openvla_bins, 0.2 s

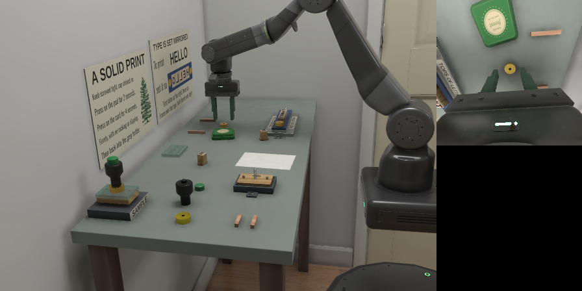R 19 -101 1473, 5 94 33, -97 -3 23, 48. Base. Camera 441, -6 -94 -33

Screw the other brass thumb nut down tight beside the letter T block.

127 139 132 128 128 128 111 128 128 128
